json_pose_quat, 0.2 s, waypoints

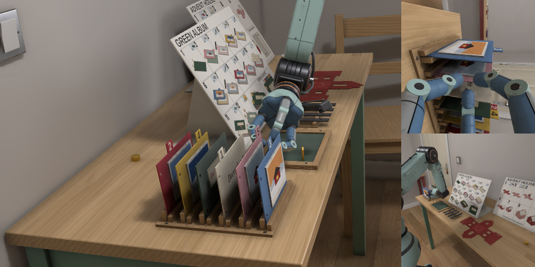R 379 477 87, -2 97 -24, 55 21 81, 17, tips 0 -16 146, 14 8 146, -14 8 146. Base. Camera 107 1459 503, 36 -86 -35, -93 -35 -11
{"arm": {"position": [0.379, 0.477, 0.087], "rotation": [0.186, -0.221, -0.755, -0.589], "gripper": 0.017, "thumb": [0.000, -0.016, 0.146], "index": [0.014, 0.008, 0.146], "middle": [-0.014, 0.008, 0.146]}, "base": [0.000, 0.000, 0.000]}

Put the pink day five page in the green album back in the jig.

{"arm": {"position": [0.380, 0.487, 0.087], "rotation": [0.188, -0.223, -0.756, -0.586], "index": [0.014, 0.009, 0.147], "middle": [-0.014, 0.009, 0.147]}}
